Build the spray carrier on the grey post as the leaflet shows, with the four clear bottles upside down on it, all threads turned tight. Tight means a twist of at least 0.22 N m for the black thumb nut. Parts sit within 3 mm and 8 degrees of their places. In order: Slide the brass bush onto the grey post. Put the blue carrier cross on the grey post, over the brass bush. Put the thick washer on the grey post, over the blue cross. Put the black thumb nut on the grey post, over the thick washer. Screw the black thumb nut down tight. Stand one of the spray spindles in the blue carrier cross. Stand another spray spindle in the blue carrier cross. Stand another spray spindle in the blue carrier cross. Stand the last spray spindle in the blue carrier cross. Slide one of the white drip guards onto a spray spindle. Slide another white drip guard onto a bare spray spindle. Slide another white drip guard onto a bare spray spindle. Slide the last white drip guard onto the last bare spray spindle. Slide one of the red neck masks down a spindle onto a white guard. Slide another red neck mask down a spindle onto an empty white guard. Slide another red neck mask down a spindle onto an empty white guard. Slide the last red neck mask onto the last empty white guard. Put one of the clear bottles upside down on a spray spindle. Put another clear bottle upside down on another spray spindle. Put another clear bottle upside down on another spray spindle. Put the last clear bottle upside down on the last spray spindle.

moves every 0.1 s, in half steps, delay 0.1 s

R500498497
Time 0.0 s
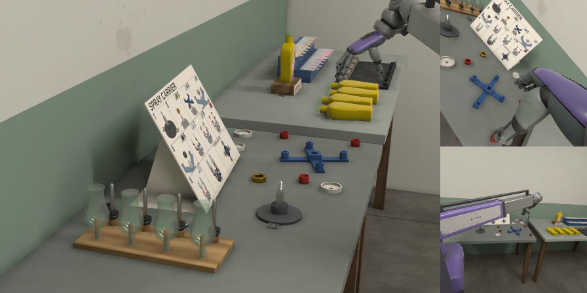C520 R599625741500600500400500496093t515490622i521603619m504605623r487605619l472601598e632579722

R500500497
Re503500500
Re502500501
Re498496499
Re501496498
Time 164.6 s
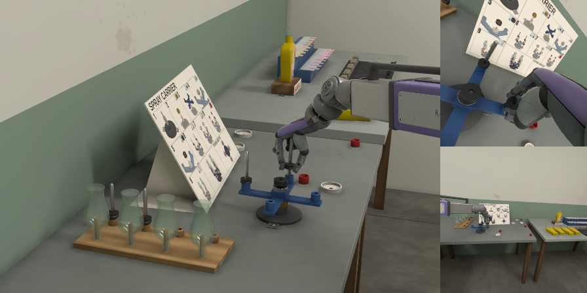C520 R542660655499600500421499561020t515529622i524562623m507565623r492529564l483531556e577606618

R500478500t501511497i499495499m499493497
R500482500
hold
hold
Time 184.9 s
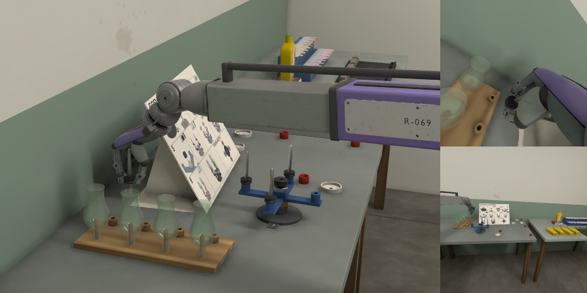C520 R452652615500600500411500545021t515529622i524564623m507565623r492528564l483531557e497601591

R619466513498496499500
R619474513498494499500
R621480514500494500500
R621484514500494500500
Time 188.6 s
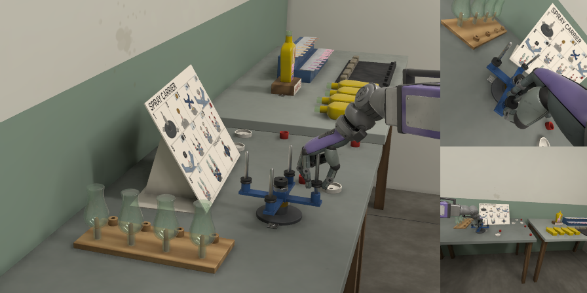C520 R555660628500600500405500531021t515529622i524564623m507565623r492528564l483531557e591605600

hold
hold
R500510500
R500522500t501511497i498492499m500494498
R500524500t500504499i499497499m500498499r500500499
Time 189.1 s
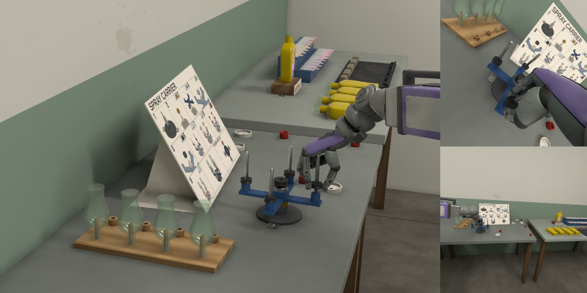C520 R555662628500600500405500531021t515529622i524564623m507565623r492528564l483531557e591607600

R500514500t500499500i500501500m500501500r500499500
Rr499500500
Ri500502500m500501500r500501500
R501500498t501500500m500501500r500501500
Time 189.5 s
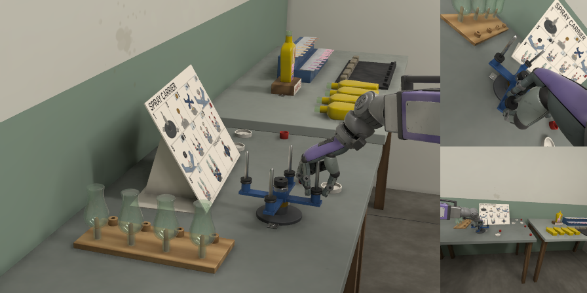C520 R555665628500600500405500531024t515527622i524565623m507566623r492528565l483531557e591609600

Rt500497500i500503500m500503500
Rt500493500i500507500m500507500r500500503l500500504
R500498500l500500505
R500490500t500496500r499501509l499501510
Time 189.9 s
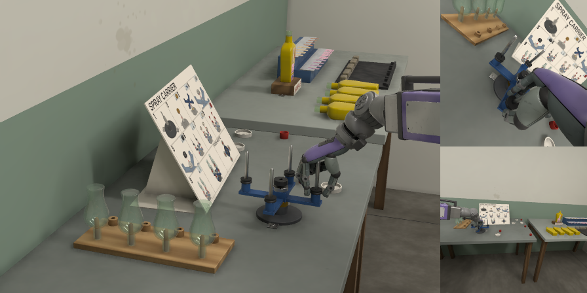C520 R556665628500600500405500531029t515525622i524568623m507570623r492529565l483531557e591609600

R500478500t500499500l500500506
R498458499
R498440499t500501500r500501503l500501502
R500418500r500501503l500502504
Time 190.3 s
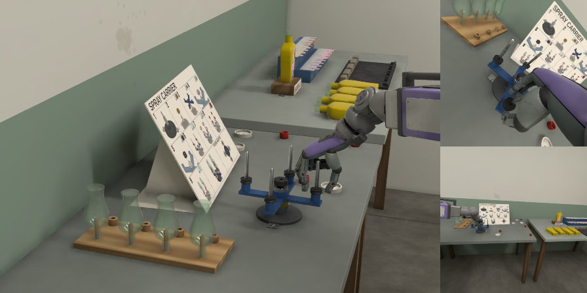C520 R555661628500600500405500531038t515521622i524573623m507574623r492530574l482531565e591606600

R503406502
R511420523499498502500r500501502l500501504
R519450551499494502500l500500502
R529498578500492500500t500497500i500504500m500503500
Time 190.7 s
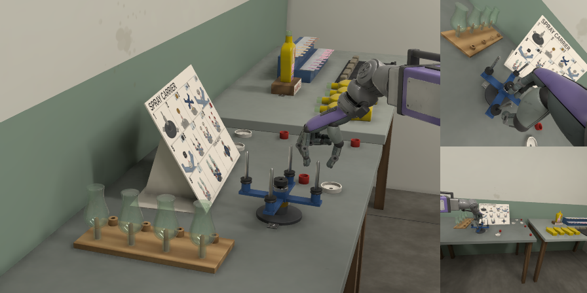C520 R556645629500600501405500530037t515522622i524573623m507574623r492531577l482533569e592593601

R534536592500490500500t500493500i500508500m500507500l500500501
R538560597500490500500t500490500i500510500m500510500
R538564597500490500500t500489500i500510500m500510500
R539564596500490500500
